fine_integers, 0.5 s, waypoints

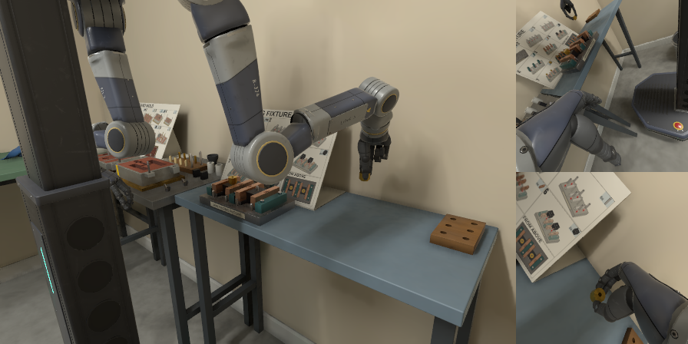R 513 -286 943, 0 0 -100, 92 40 0, 18, tips 15 30 124, 23 64 125, 6 62 125, -10 42 56, -22 41 51. L 53 321 837, 0 0 -100, -70 71 0, 96, tips 15 12 123, 21 -106 124, 4 -106 125, -13 -107 122, -28 -104 102. Base. Camera -251 -640 1203, 68 67 -30, 69 -72 -4
51314,-28639,94330,17194,26291,8,1837,1452,2971,12390,2345,6423,12515,617,6193,12484,-1039,4202,5647,-2174,4076,5135,5265,32107,83728,-11871,29066,-5,9600,1508,1200,12308,2108,-10569,12422,400,-10622,12529,-1252,-10690,12154,-2813,-10438,10221,0,0,0

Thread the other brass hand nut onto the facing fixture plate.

48342,-23862,94338,11973,28999,-37,361,1535,4772,11793,2199,5449,12232,587,5309,12105,-1060,4224,5624,-2130,4077,5126,5277,32097,83731,-11871,29068,0,9600,1508,1199,12309,2108,-10566,12423,400,-10620,12530,-1252,-10691,12154,-2813,-10438,10222,1,1,0
